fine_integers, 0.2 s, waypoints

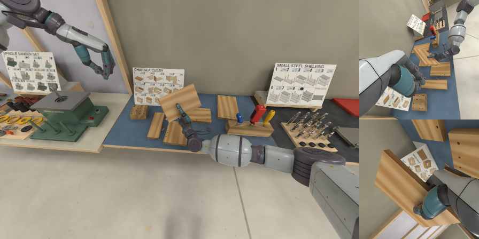R 758 66 975, 43 49 76, 74 29 -61, 11, tips 22 40 153, 29 73 154, 5 70 153. L 650 352 1212, 1 0 -100, -50 87 0, 0, tips 19 -59 147, 33 -59 153, 5 -63 154. Base. Head 5 46. Camera 201 6 1435, 70 6 -72, 8 -100 0
75752,6575,97506,-7334,1305,-10489,1100,2247,4010,15296,2871,7342,15447,537,6958,15301,64989,35168,121233,-8057,30308,18,0,1854,-5885,14716,3284,-5897,15305,457,-6341,15380,0,0,0,805,7988

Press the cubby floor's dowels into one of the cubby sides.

76350,6624,96706,-8827,-1441,-11334,0,2648,7910,13596,2882,4897,14396,744,5654,14529,64875,35131,121297,-7815,30358,-10,0,1760,-4742,15002,3307,-6648,15548,403,-6536,15475,85,32,-1,803,7989
